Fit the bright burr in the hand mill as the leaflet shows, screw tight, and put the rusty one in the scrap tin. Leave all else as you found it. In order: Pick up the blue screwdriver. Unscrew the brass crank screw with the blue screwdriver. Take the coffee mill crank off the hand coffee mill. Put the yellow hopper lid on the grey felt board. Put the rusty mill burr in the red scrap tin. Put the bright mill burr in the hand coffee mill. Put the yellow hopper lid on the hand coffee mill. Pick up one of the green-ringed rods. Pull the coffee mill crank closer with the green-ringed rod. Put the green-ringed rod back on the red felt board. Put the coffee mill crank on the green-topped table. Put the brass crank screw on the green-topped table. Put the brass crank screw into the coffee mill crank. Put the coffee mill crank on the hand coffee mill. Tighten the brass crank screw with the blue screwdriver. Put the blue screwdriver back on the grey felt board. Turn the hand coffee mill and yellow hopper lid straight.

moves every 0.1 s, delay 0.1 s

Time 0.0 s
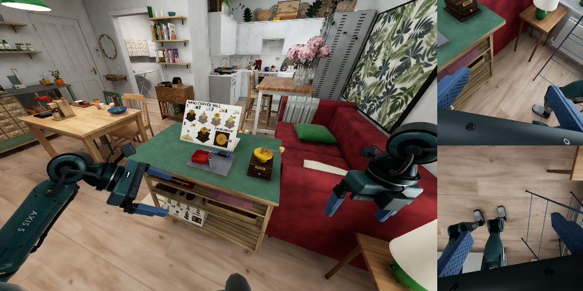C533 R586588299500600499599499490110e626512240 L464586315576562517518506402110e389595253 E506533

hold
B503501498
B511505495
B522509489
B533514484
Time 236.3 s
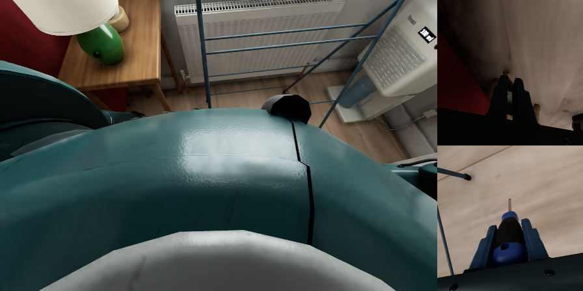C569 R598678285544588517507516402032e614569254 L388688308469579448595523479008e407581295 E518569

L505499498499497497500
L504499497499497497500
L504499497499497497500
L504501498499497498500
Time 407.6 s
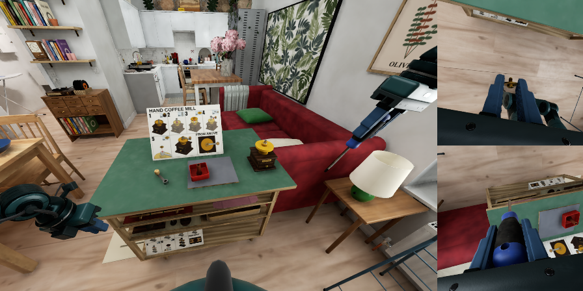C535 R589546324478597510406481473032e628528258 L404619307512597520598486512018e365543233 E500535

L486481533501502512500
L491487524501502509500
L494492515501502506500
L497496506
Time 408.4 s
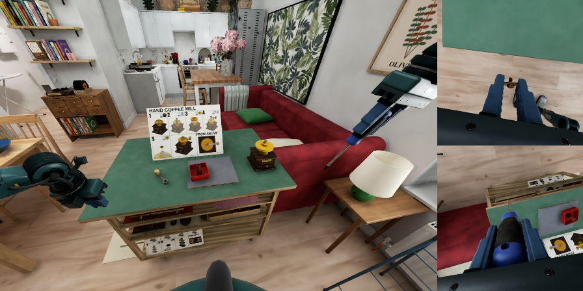C535 R589545325477597510406480473032e628528258 L399613319498598521600500509018e366547241 E500535

hold
hold
L500501499
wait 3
B503499502
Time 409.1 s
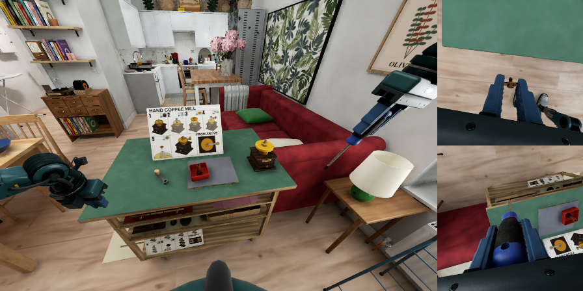C535 R590545325477597510406480473032e628528258 L400613318498598521600500509018e366547241 E500535

B513495507
B527489514
B540484520
B550481525
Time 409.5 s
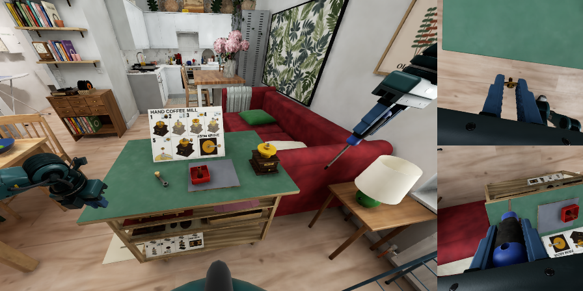C535 R590545325477597510406481473032e628528259 L400613319498598521600500509018e366547242 E500535

B555479527
B556478528
B552480526
B544483523
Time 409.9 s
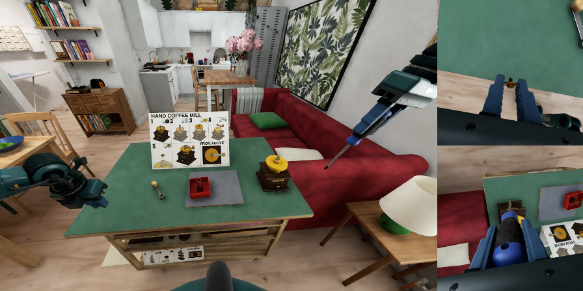C535 R589545325477597510406480473032e628528258 L399613318498598521600500509018e366547241 E500535

B533487517
B519492510
B507496504
B504494503
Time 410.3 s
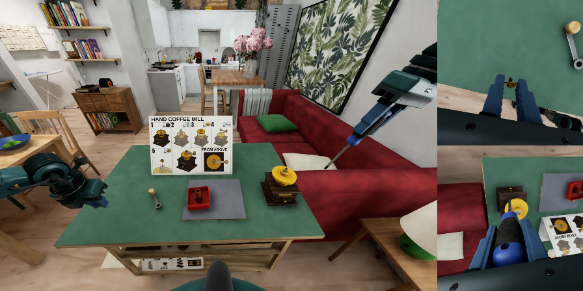C535 R589545324477597510406480473032e628528258 L399613318498598520600500509018e366547241 E500535

R500499498501500500500 B508487505
B514478507
B519472509
B521468511
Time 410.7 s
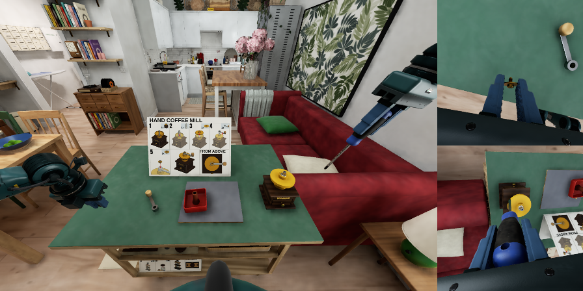C535 R590545325477597510406481473032e628528258 L400613318498598521600500509018e366547241 E500535

B521468511
B519471510
B516476509
L499500500 B512483507
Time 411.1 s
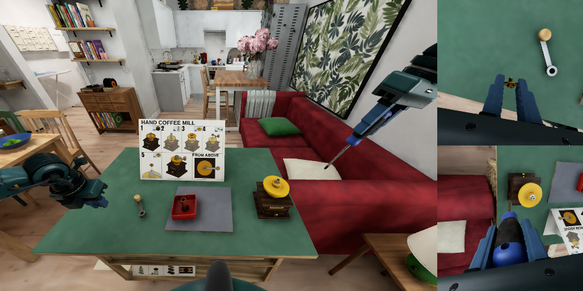C535 R590545325477597510406480473032e628528258 L399613318498598521600500509018e366547241 E500535

B506491503
hold
hold
hold
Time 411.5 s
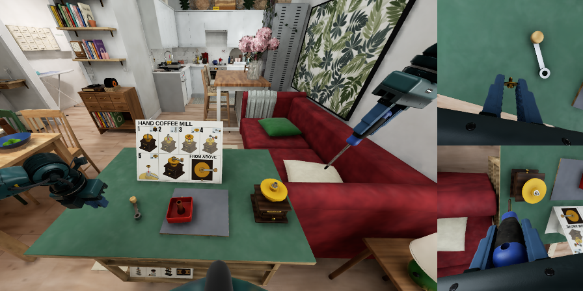C535 R590545325477597510406481473032e628528258 L399613319498598521600500509018e366547242 E500535

hold
hold
hold
hold
E501503
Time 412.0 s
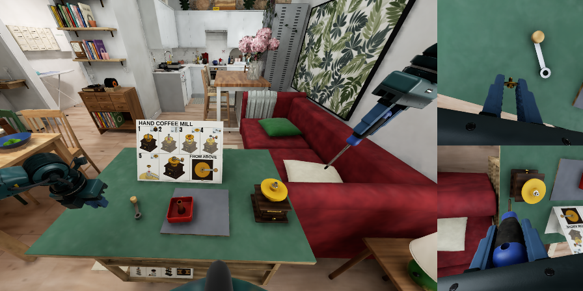C535 R590545325477597510406481473032e628528258 L399613318498598521600500509018e366547241 E500535

E507519
E515540
E521554
E518548
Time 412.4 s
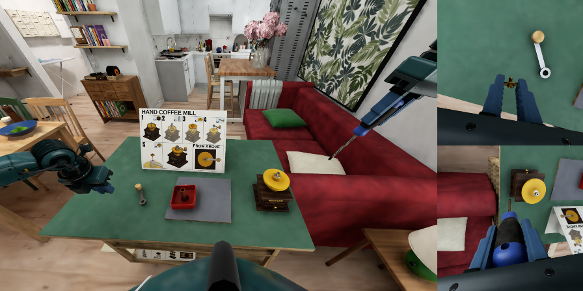C542 R594542322478597511405481477032e629525253 L404610324499598521600500504018e367544249 E503542

hold
hold
hold
hold
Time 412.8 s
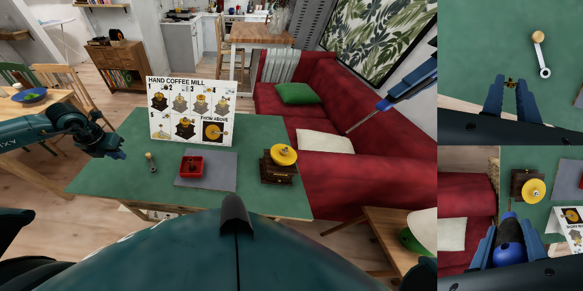C548 R598539319478597512404481481032e630523250 L408607329500598521600500500018e368541255 E505548

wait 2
L500501500
L500504501499500500500
L500510502497500500500
L501519503494499500500
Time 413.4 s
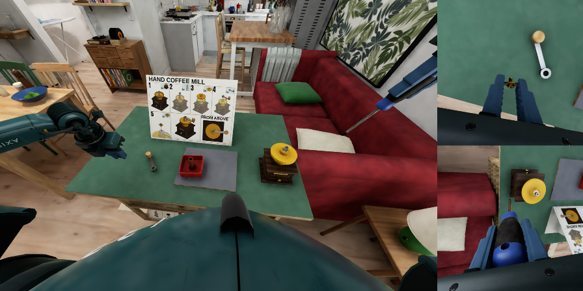C548 R598539319478597512404481481032e630523250 L408609330500598519600500500018e369542257 E505548

L501526504492498500500
L501531505491498500500
L501532506491499500500
L501530505492499500500
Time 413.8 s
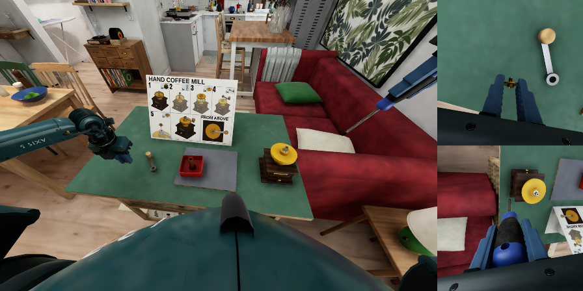C548 R598539319478597512404481481032e630523250 L408621332500600506600500503018e372548265 E505548

L500526503494499500500
L500521502
L500516501499500500500
L500510500
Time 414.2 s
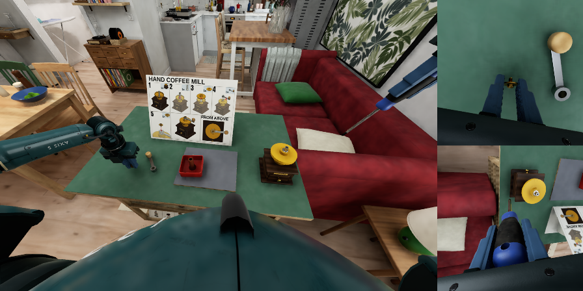C548 R598539319478597512404481481032e630523250 L408631333500600500600500503018e375552269 E505548

L500507500
hold
hold
hold
